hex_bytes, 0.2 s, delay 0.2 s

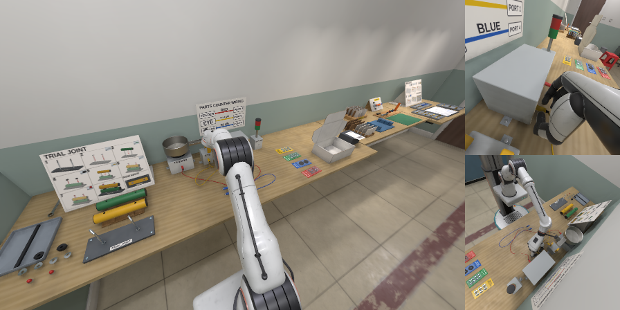R -41 667 866, -15 94 32, 91 0 42, 10, tips 24 45 155, 25 89 157, 9 63 98, -14 58 86, -31 56 79. Base. Camera 707, 0 61 80, 100 0 0

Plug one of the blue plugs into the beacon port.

7AB7F171D8097E078AEEA8008008008008008008047FE8168018028137FA7FE823800800800
